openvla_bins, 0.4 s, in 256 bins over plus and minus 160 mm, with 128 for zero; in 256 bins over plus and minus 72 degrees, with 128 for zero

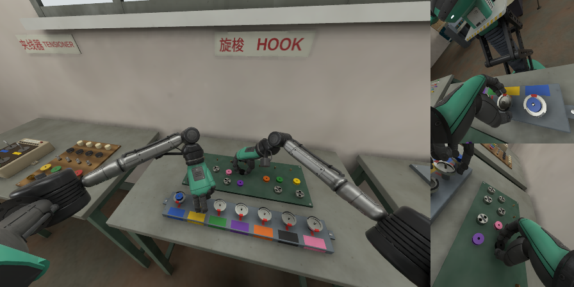R 118 119 645, 1 79 62, -88 -29 38, 18, tips 16 31 124, 23 64 125, 6 65 125, -10 40 63, -21 39 57. L -56 193 509, 2 78 63, -33 -58 74, 43, tips 15 -17 124, 24 -75 125, 6 -76 126, -11 -43 56, -22 -42 51. Base. Camera 524, -2 -78 -62

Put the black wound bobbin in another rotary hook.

142 127 91 128 121 122 8 128 129 128 128 126 127 128 125 127 128 128 125 128 129 126 148 107 127 128 118 120 122 128 128 128 128 127 128 128 128 128 128 129 133 128 129 132 128 128 128
